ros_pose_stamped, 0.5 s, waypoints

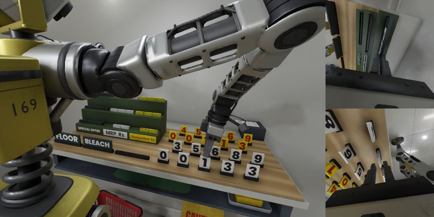R 223 -455 93, 3 17 -98, -98 17 0, 22. L 590 101 260, -2 -9 -100, 99 -17 0, 5. Base. Camera -298 -344 399, 96 10 -28, 11 -99 2
right_pose: {position: {x: 0.2229, y: -0.4551, z: 0.0930}, orientation: {x: -0.640, y: 0.763, z: 0.056, w: 0.067}}
right_gripper: {position: 0.0215}
left_pose: {position: {x: 0.5903, y: 0.1008, z: 0.2597}, orientation: {x: 0.765, y: 0.643, z: -0.033, w: 0.028}}
left_gripper: {position: 0.0048}
base: {forward: 0.0000, left: 0.0000, turn_left: 0.000}

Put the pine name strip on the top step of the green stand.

right_pose: {position: {x: 0.2229, y: -0.4551, z: 0.0810}, orientation: {x: -0.642, y: 0.762, z: 0.055, w: 0.067}}
left_pose: {position: {x: 0.5903, y: 0.1008, z: 0.2557}, orientation: {x: 0.765, y: 0.643, z: -0.033, w: 0.028}}
left_gripper: {position: 0.0003}
